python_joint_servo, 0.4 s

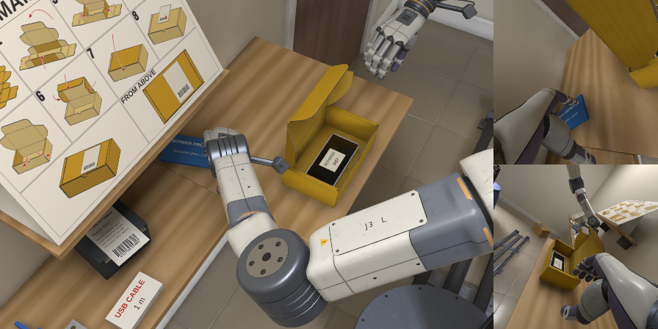R joints 2 66 -27 102 124 -53 -88, 395 -263 953, 7 37 -93, 18 91 37, 60, tips 15 9 124, 21 84 126, 4 85 126, -12 85 121, -27 87 110. L joints 53 37 -83 80 65 -27 -22, 599 118 877, 23 3 -97, -46 89 -8, 96, tips 15 11 123, 24 -101 126, 6 -105 125, -10 -40 66, -21 -40 59. Torso joints 842. Base. Camera 176 699 1809, 32 -52 -79, -85 -53 0
right.servo_j([0.027, 1.160, -0.466, 1.783, 2.163, -0.921, -1.538])
right.gripper.move(0.060)
right.move_thumb(0.015, 0.009, 0.124)
right.move_index(0.021, 0.084, 0.126)
right.move_middle(0.004, 0.085, 0.126)
right.move_ring(-0.012, 0.085, 0.121)
right.move_little(-0.027, 0.087, 0.110)
left.servo_j([0.933, 0.648, -1.446, 1.404, 1.141, -0.479, -0.384])
left.gripper.move(0.096)
left.move_thumb(0.015, 0.011, 0.123)
left.move_index(0.024, -0.101, 0.126)
left.move_middle(0.006, -0.105, 0.125)
left.move_ring(-0.010, -0.040, 0.066)
left.move_little(-0.021, -0.040, 0.059)
torso.move(0.842)
base.move(0.000, 0.000, 0.000)

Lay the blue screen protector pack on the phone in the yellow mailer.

right.servo_j([0.025, 1.161, -0.465, 1.784, 2.165, -0.920, -1.539])
right.move_little(-0.027, 0.086, 0.109)
left.servo_j([0.978, 0.381, -1.410, 0.962, 1.549, -0.453, -1.016])
left.move_index(0.024, -0.105, 0.124)
left.move_ring(-0.010, -0.040, 0.065)
